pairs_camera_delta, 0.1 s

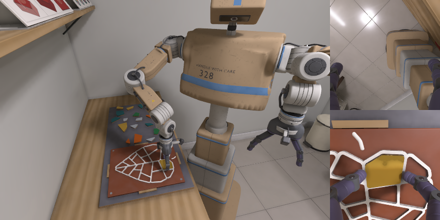R 5 260 889, 1 84 55, 15 54 -83, 53, tips 0 -35 146, 0 35 147. L 370 152 605, 3 84 55, -87 -25 42, 126, tips 0 75 146, 0 -74 147. Base. Camera 753, -3 -84 -55

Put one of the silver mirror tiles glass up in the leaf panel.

R: position x=+0 y=-1 z=+0 grip=-1 thumb thumb_x=+0 thumb_y=+0 thumb_z=+0 index index_x=+0 index_y=+0 index_z=+0 | L: position x=+0 y=+0 z=+0 rotation rx=-0.1 ry=+0.0 rz=+0.0 | base forward=+0 left=+0 turn_left=+0.0
